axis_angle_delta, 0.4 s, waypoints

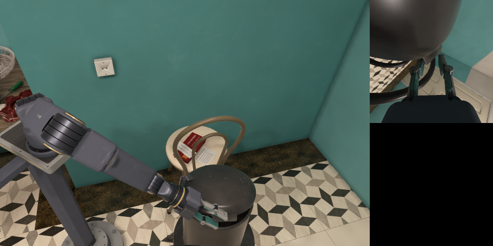R 676 82 884, 81 24 -54, 41 43 81, 33. Camera 791 -325 1652, -36 64 -68, 87 49 0

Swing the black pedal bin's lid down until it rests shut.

position: 0.4 -0.8 -4.7; rotation: 0.60 0.57 -0.56 12.8; gripper: 3.3
